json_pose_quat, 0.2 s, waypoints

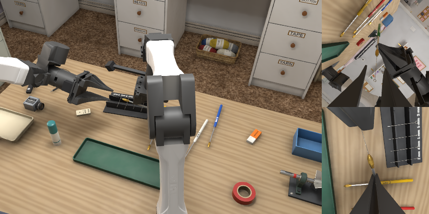R 437 -100 919, 9 16 -98, 99 10 11, 3. L 427 -16 938, -5 -97 -25, 52 -24 82, 28. Camera -261 -332 1642, 68 15 -71, 23 -97 2
{"right": {"position": [0.437, -0.100, 0.919], "rotation": [0.017, -0.666, -0.741, -0.090], "gripper": 0.003}, "left": {"position": [0.427, -0.016, 0.938], "rotation": [0.582, 0.767, 0.198, -0.184], "gripper": 0.028}}

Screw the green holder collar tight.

{"right": {"position": [0.435, -0.131, 0.913], "rotation": [0.011, -0.646, -0.759, -0.088], "gripper": 0.000}, "left": {"position": [0.435, 0.007, 0.943], "rotation": [0.562, 0.757, 0.260, -0.211]}}
